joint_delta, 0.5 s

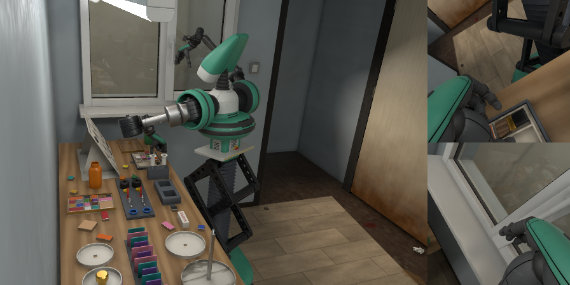R joints 108 44 -56 93 74 -108 42, 501 -202 522, 0 0 -100, 100 -1 0, 96, tips 15 -12 123, 21 106 124, 4 106 125, -13 107 122, -28 104 102. L joints 67 55 -86 110 99 -70 -67, 336 138 57, -2 16 -99, 46 88 13, 28, tips 15 -16 125, 15 -75 126, 6 -42 67, -10 -41 59, -21 -39 53. Torso joints 299. Base. Camera -1104 1510 933, 57 -74 -36, -77 -63 9

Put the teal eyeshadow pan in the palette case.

R500501500500500500500500t500500500 L540701601538613472520505t500502500i500496499m500499507r500501506l500500504 B500500500
